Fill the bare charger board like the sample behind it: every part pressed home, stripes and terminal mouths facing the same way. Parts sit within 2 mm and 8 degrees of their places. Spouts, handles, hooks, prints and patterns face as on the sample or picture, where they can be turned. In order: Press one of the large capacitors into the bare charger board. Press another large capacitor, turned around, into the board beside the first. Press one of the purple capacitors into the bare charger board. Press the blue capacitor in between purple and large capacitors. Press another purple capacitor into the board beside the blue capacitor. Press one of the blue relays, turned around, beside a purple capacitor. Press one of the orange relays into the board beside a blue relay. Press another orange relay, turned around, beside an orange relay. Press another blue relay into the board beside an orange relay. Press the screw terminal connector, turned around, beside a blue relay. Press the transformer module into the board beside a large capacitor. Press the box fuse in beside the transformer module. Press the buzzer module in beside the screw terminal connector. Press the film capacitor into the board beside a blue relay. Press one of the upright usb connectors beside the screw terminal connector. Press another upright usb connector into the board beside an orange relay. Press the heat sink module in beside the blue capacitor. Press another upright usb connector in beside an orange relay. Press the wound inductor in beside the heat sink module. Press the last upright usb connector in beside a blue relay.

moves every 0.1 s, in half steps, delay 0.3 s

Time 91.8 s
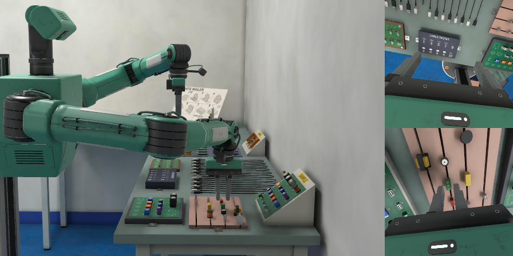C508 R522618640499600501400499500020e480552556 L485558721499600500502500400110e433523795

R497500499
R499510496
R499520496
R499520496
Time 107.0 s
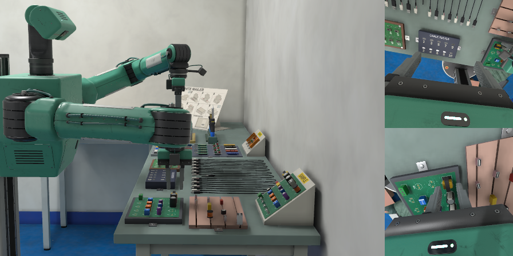C508 R483611658499600500600501499028e483547565 L485558721499600500502500400110e433523795

R596502485502498499500
R593508483e505504515
R579524486e505514522
R558538490499498498500e505522522
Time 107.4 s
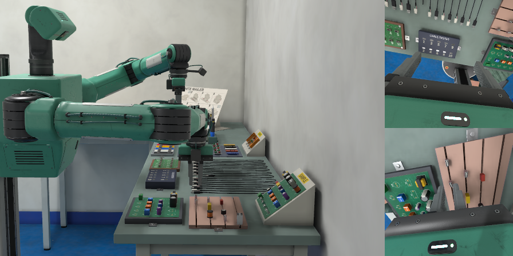C508 R505609656498600500600502500017e483546565 L485558721499600500502500400110e433523794

R532540494 Le504502499
R510530497e500518508
R499514498e498518501
Re501512504
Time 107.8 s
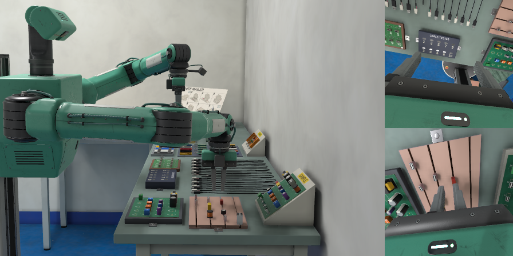C508 R521616654498600500600502501017e483548569 L485558721499600500502500400110e433524794

hold
hold
hold
hold
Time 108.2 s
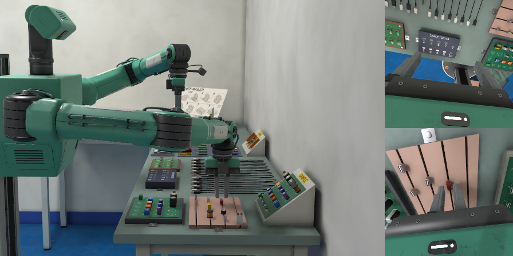C508 R521619654499600500600501501017e483550569 L485558721499600500502500400110e433524794

R497500497
R497500497
hold
R497498497
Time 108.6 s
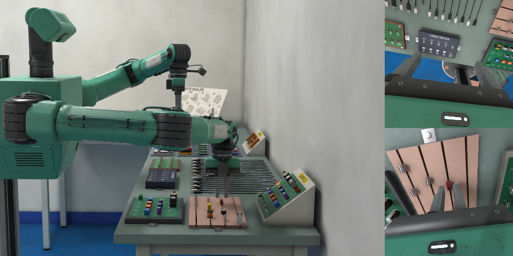C508 R521619654499600500600501501017e483550569 L485558721499600500502500400110e433524794

hold
hold
R499508498500498500500
R499516498501496502500
R499518498
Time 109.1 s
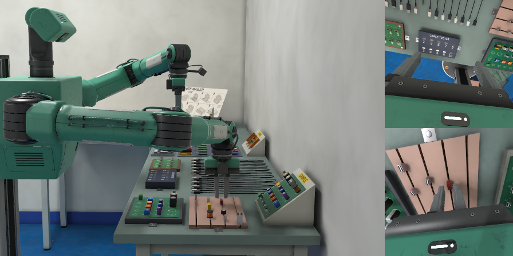C508 R521619653499600500600501501017e483550568 L485558721499600500502500400110e433524794

R499512498500498500500
R497506499
hold
hold
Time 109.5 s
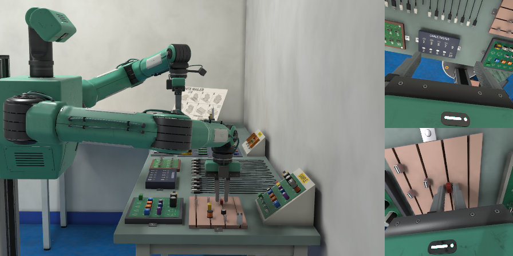C508 R521622653498600500600502503017e483552569 L485558721499600500502500400110e433524794

R499498498502500499482
hold
hold
hold
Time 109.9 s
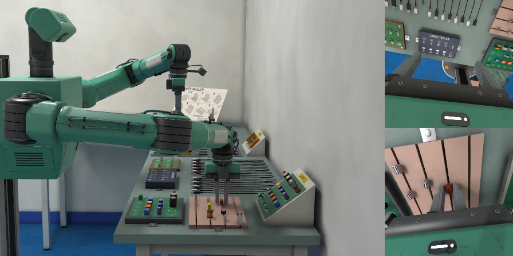C508 R521623654498600500600502504011e483552569 L485558721499600500502500400110e433524794

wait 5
R498498501
hold
hold
hold
R499486496
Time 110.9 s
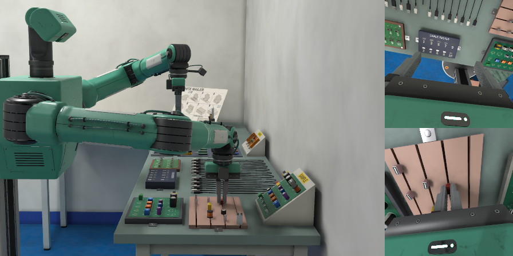C508 R521623654498600501600502504007e483552569 L485558721499600500502500400110e433524794

R495470497
R485448500
R470436503
R445444505500502500500e498468488 Le502500499
R420464506e498476486
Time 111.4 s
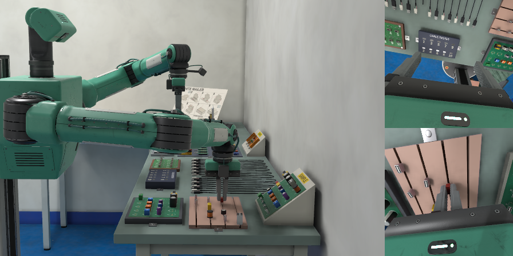C508 R521619654498600501600502504007e483550568 L485558721499600500502500400110e433524794

R406482508500502500500e498488486 Le501494497
R399494511500504500500e498494492
R397500511
R399498511501502502500
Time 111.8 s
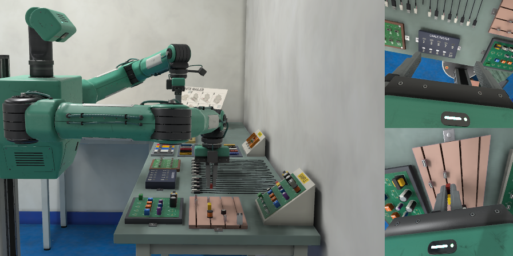C508 R508608655499600500600501503007e482544564 L485557721499600500502500400110e433523794

R399500511501502502500
R402508510
R428522506500502500500
R457538503e503516510
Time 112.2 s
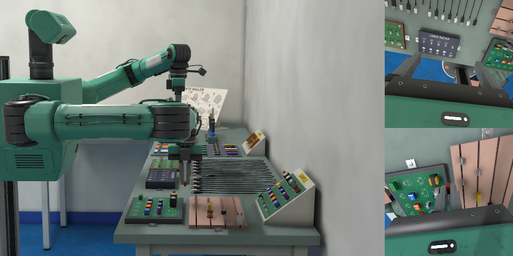C508 R486608657499600500600501500007e482544564 L485558721499600500502500400110e433524794

R481540500
R494532500
R497518499
hold
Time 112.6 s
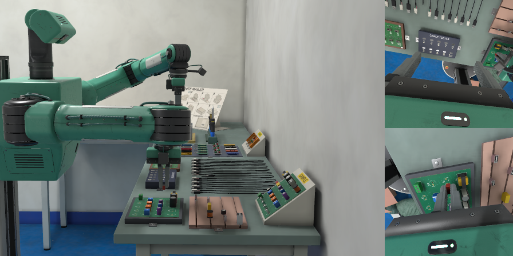C508 R473614658499600500600501499007e483547566 L485558721499600500502500400110e433523794

hold
hold
R499502496
R499508496
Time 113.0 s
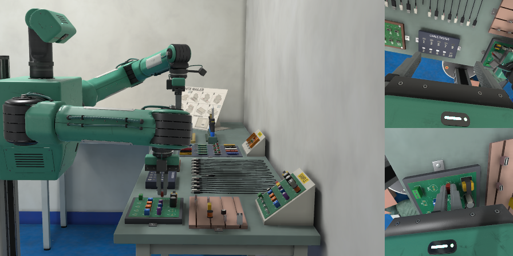C508 R472618658499600500600501499007e483549566 L485558721499600500502500400110e433524794

R498510494
R498508494
R499510498
R499516503
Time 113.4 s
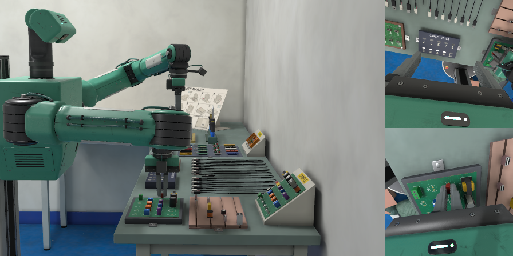C508 R472619658499600500600501499007e483549566 L485558721499600500502500400110e433524794

R498524501
R499532498
R499528498501500502500
hold
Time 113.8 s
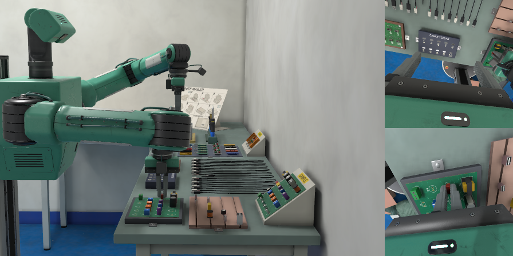C508 R472620658499600500600501499007e483550566 L485557720499600500502500400110e433524794

hold
R499510498
R499500498500500500510
R499496498
hold
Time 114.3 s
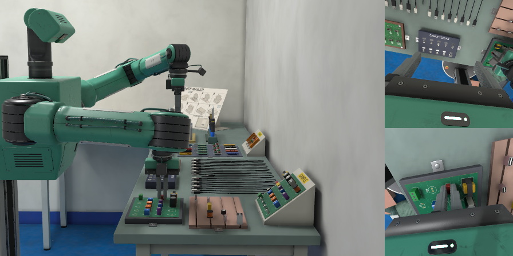C508 R472621658499600500600501499007e483551566 L485558721499600500502500400110e433524794

hold
hold
hold
hold
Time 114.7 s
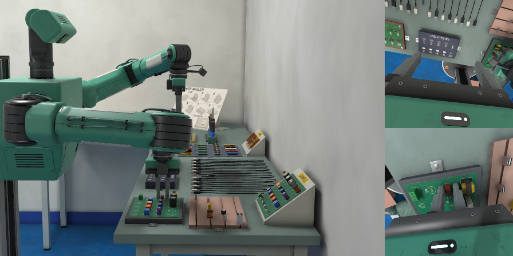C508 R473620658499600500600501499017e483550566 L485558721499600500502500400110e433524794

R497484499
R499468498
R506456494
R519454486500500500506
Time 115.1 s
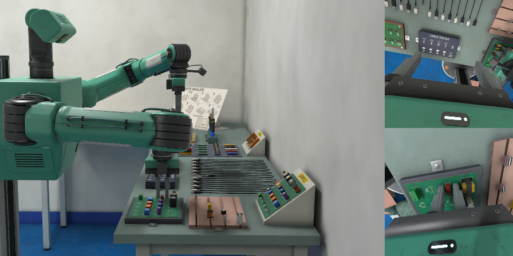C508 R472620658499600500600501499017e483550566 L485558721499600500502500400110e433524794

R547468469
R572486450e487488452
R586496441e486496450
R588498441e486498454 Le506504498
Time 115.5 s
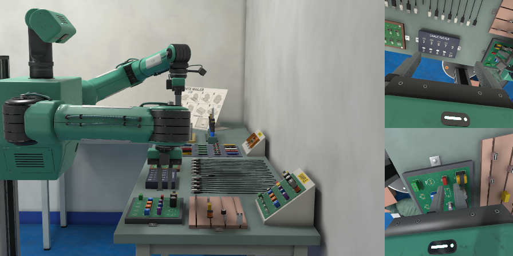C508 R476611656499600500600501499023e482546564 L485558721499600500502500400110e433524794

R585500442e488502462
R585500442e488504468 Le504508499
R588498441e490502474
R585502442e492508480
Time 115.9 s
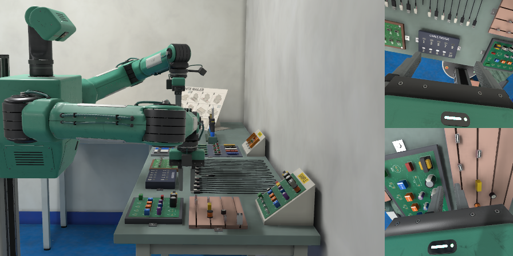C508 R497611643498600500600502499023e479545551 L485558721499600500503500400110e433524794

R576508449e496508489
R564522457e499512496
R540528473
R513528489
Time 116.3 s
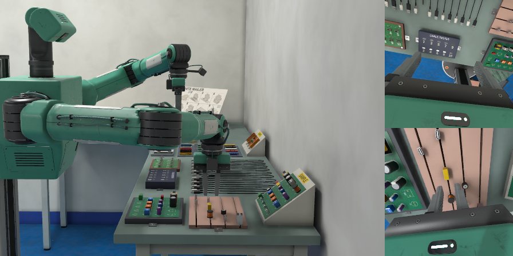C508 R516612631498600500600502499023e477546547 L485558721499600500502500400110e433524794

R501516497
R497504499
hold
hold
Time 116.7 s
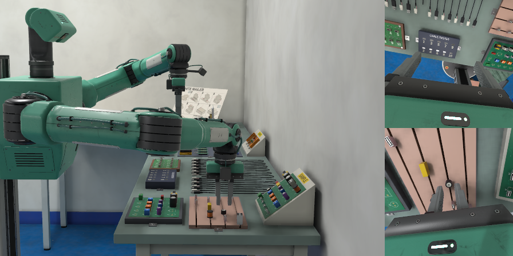C508 R522617628499600500600501499023e477548547 L485558721499600500502500400110e433524794

R497510499
R498522501
R498524501
R497520499
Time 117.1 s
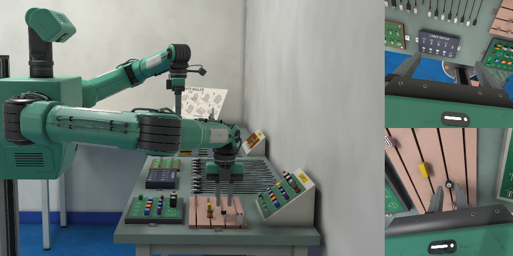C508 R521618628499600500600501499023e477549546 L485558721499600500502500400110e433524794

R497510499
hold
hold
R499498498500500500476
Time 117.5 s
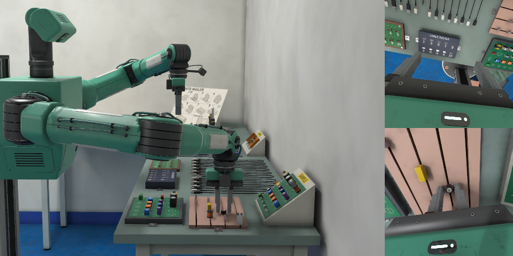C508 R521623628499600500600501499023e477551547 L485558721499600500502500400110e433524794

hold
hold
hold
hold
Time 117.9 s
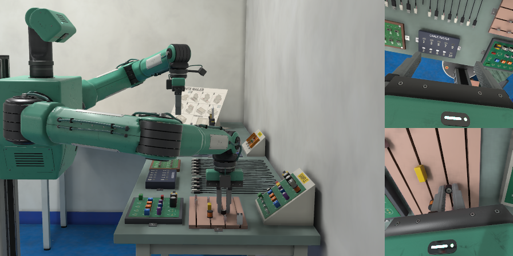C508 R522623628499600500600501499014e477551547 L485558721499600500502500400110e433524794

hold
R497486499
R496470501
R485448507500498500500
R471436513500496500500e502466499
R447446525500492500500e501468502
R426464538500490500500e502478506
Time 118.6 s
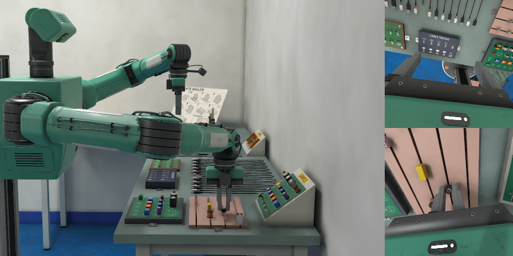C508 R521619628499600500600501499014e477548547 L485558721499600500502500400110e433524794

R414484546501490502500
R410494547501488502500
R408498548500488500500
R406500548500488500500
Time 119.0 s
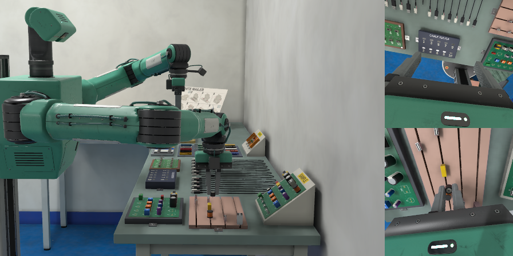C508 R511609633499600500600501504014e477543547 L485558721499600500502500400110e433524794

R410498547501488502500e514500538
R410498547501488502500e514498539
R408502548501488502500e515498548
R411508545500488500500e515508548
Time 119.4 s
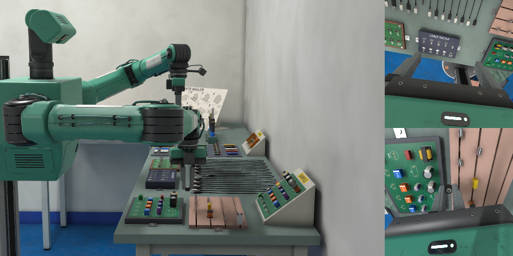C508 R488608645499600500599501514014e479543554 L485558721499600500502500400110e433524794

R424522538500490500500e512520546 Le504502499
R444538528501494502500e511524541
R467542515e505528523
R487532504502498499500 Le501496497
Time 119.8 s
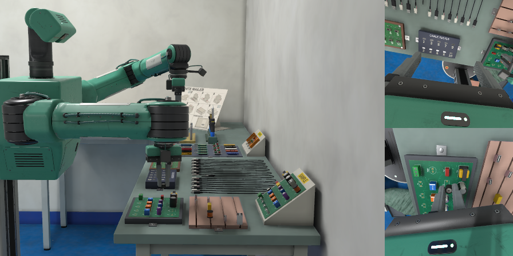C508 R471609654499600500597501522014e482543562 L485558721499600500502500400110e433525794

R496516499
hold
hold
hold
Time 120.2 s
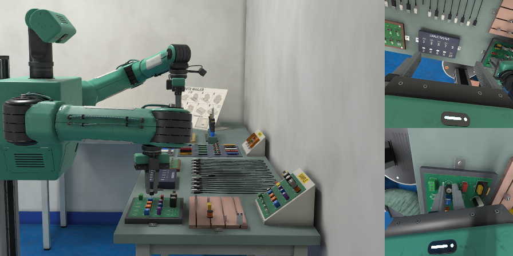C508 R463617658498600500597502525014e483548568 L485558721499600500502500400110e433523794

R499498498
hold
R499500498
R499504498500502500500
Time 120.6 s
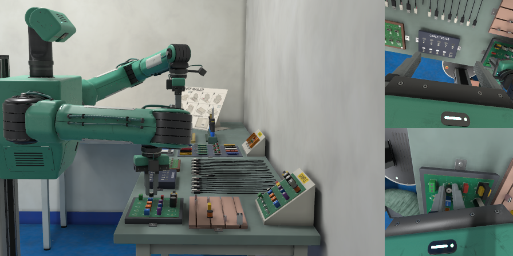C508 R463618658498600500597501526014e483548568 L485558721499600500502500400110e433524794

R499508496500504500500
R497510497500506500500
R499510498499520498500
R499508498499540498500
R499508498500554500500
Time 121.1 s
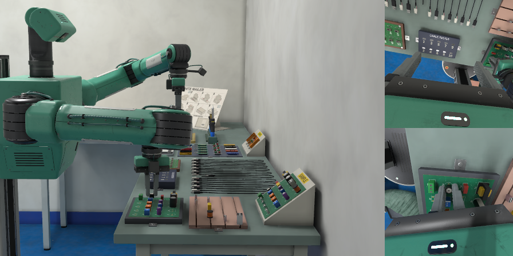C508 R463619658498600500597502524014e483549567 L485558721499600500502500400110e433524794

R499510498500562500500
R499516498500548500500
R499522498
R499526498
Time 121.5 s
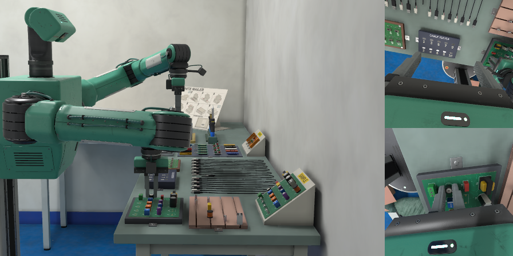C508 R463620658498600500600502494014e483551567 L485558721499600500502500400110e433524794

hold
hold
hold
R499506496
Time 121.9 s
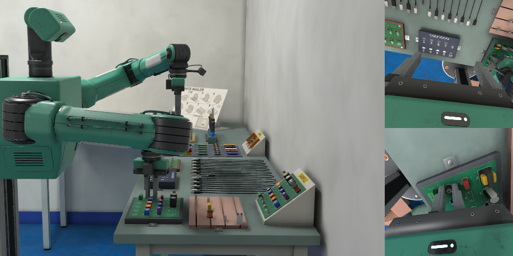C508 R463621658499600500598501479014e483553567 L485558721499600500502500400110e433524794

R499498498500500500510
hold
hold
hold
R497496497
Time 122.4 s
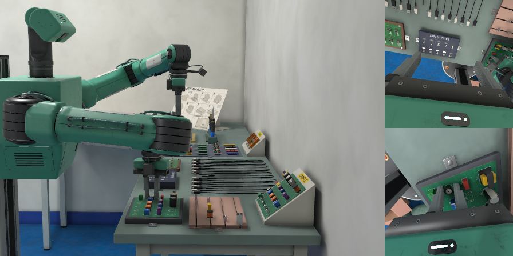C508 R464621658498600500598502479024e483553567 L485558721499600500502500400110e433524794

hold
hold
hold
R497484499
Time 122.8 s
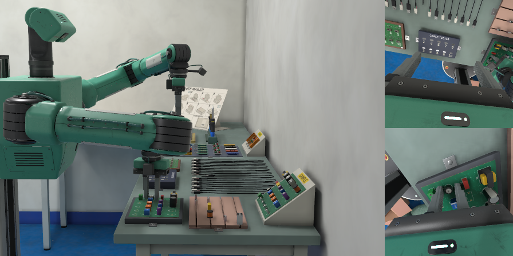C508 R464621658498600500598501479024e483553567 L485558721499600500502500400110e433524794

R501468497
R520456490500498500500
R544454480500496500495
R567468466500492500500e491476459
R586486459500488500500e488484456
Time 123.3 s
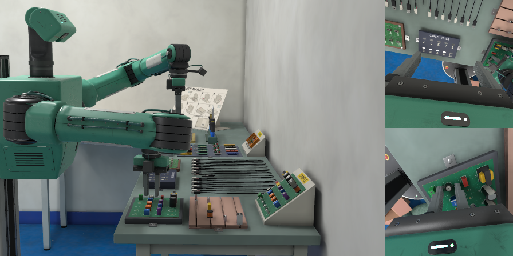C508 R464618658498600500598502479024e483551567 L485558721499600500502500400110e433524794

R595496456500488500500
R597498455500488500500
R597498455499486498500
R595500456499486498500
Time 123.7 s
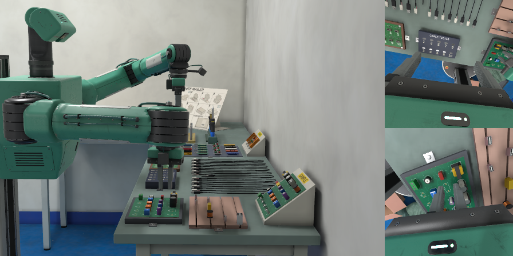C508 R481611651498600500599502486019e480546557 L485558721499600500502500400110e433524794

R586510459500490500500e496504487
R573522465502492499500e499506496
R547528477501494497500e499514498 Le504502499
R516526491
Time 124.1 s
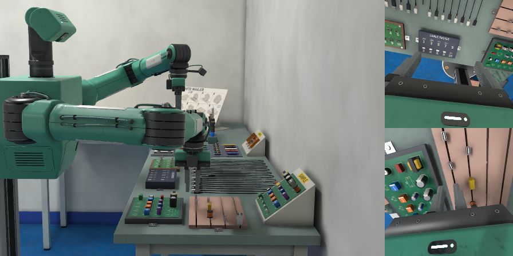C508 R502611642498600500600502496019e479546552 L485558721499600500502500400110e433524794

R501516497
hold
hold
R498510501
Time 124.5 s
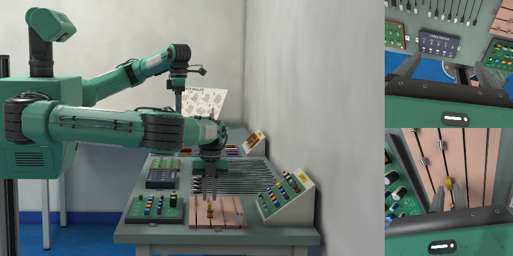C508 R511617638498600500600502499019e478549551 L485558721499600500502500400110e433524794

R498520501
R498522501
R499518498
hold
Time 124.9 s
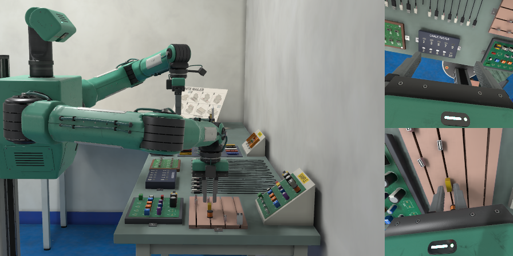C508 R511619638499600500600501499019e479550551 L485558721499600500502500400110e433524794

hold
R498498501500500500481
hold
hold
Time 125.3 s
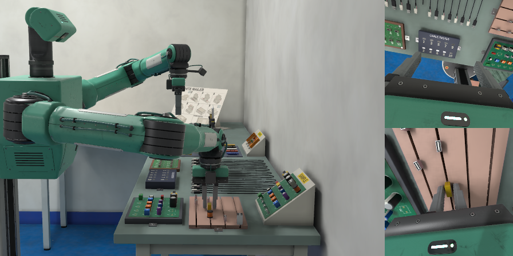C508 R511623638499600500600501499019e479552552 L485558721499600500502500400110e433524794

hold
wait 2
R497492499
R497484499
R497476499
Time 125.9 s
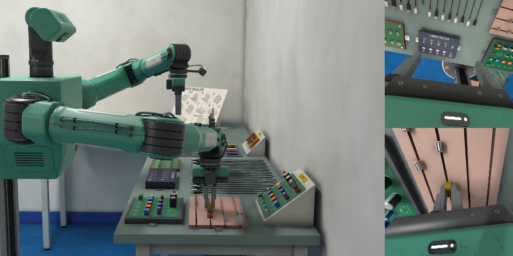C508 R511622639499600500600501499009e479552552 L485558721499600500502500400110e433524794

R496468499
R485452500
R470440505
R443448514e500470500 Le502500499
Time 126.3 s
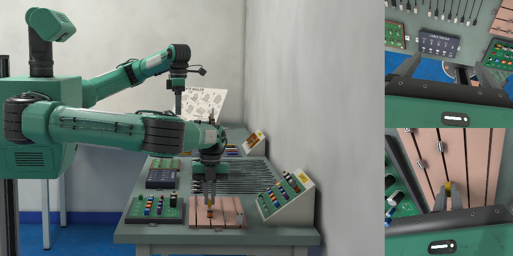C508 R511618639499600500600501499009e479549551 L485558721499600500502500400110e433524794

R419464521e500478500
R401480527e502488508
R397494526e505498515
R397504526e507504521
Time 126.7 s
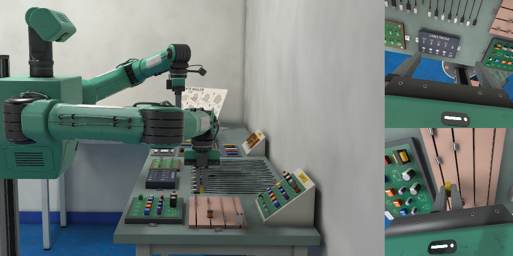C508 R500607641499600500600501499009e478544550 L485558721499600500502500400110e433524794

R403510524e508508525
R428528516
R459542509
R480546504
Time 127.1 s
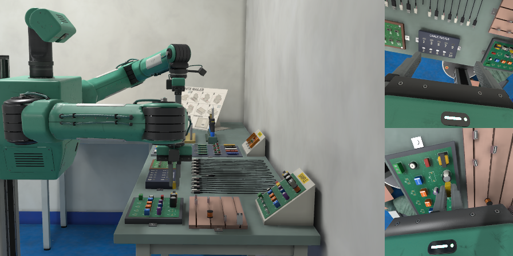C508 R480607646499600500600501499009e479543553 L485558721499600500502500400110e433524794

R494538500
R499520498
R499504498
hold
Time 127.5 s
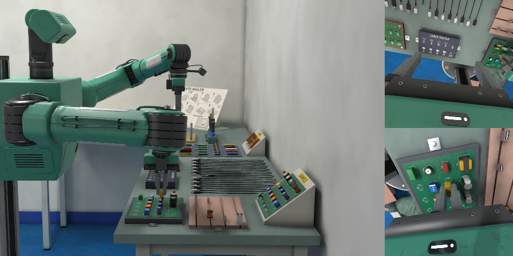C508 R472617648498600500600502499009e480549556 L485558721499600500502500400110e433524794

hold
R497504499
R497508497
R499508496
R498508494
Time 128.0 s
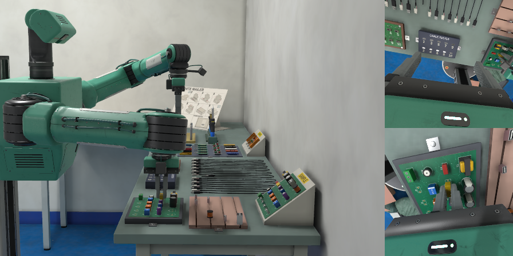C508 R472618648499600500600501499009e480550556 L485558721499600500502500400110e433524794

R497510499
R498516501
R498522501
R497526499
